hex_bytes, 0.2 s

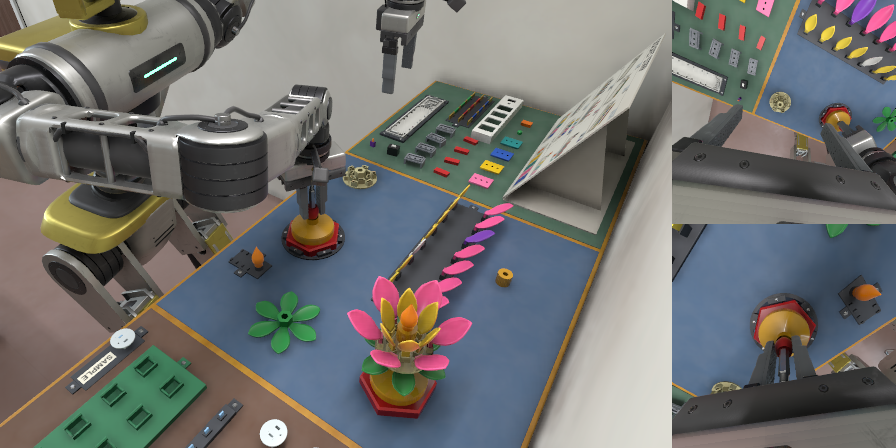R -38 561 678, 0 100 0, -90 0 -43, 23. L 120 373 850, 0 100 0, -39 0 -92, 110. Base. Camera 633, 1 66 75, 100 -1 0

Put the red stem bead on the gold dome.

7FF7FE819800800800D25800800800800800800000800800800
